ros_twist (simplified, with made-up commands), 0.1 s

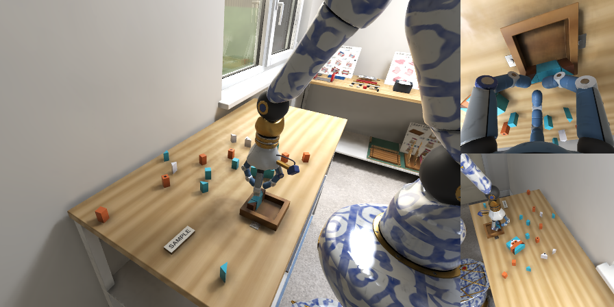R 421 -35 49, 2 1 -100, 71 70 2, 20, tips 0 -19 133, 15 9 133, -15 8 133. Base. Camera 247 479 489, 40 -75 -52, -87 -50 5

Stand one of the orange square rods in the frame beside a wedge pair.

twist: {linear: {x: 0.133, y: 0.118, z: 0.080}, angular: {x: 0.08, y: -0.12, z: 0.08}}
gripper: {position: 0.035}
thumb: {thumb_x: 0.000, thumb_y: 0.000, thumb_z: 0.000}
index: {index_x: 0.000, index_y: 0.000, index_z: 0.000}
middle: {middle_x: 0.000, middle_y: 0.000, middle_z: 0.000}
cmd_vel: {linear: {x: 0.000, y: 0.000}, angular: {z: 0.00}}
